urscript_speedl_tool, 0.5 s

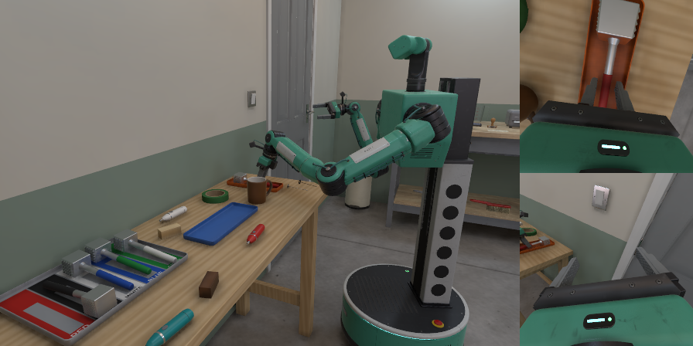R 326 230 2011, -99 7 -7, -9 -41 91, 110. L -1 486 1536, -32 94 13, 42 2 91, 34. Base. Camera 523, 0 28 96, 100 1 0

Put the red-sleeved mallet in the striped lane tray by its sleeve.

speedl(in_tool([0.000, 0.000, 0.000, 0.00, 0.00, 0.00]), a=5) # right
rq_move(0) # right
speedl(in_tool([0.000, 0.001, 0.033, 0.01, -0.01, -0.02]), a=5) # left
rq_move(176) # left
set_base([0.000, 0.000, 0.000])
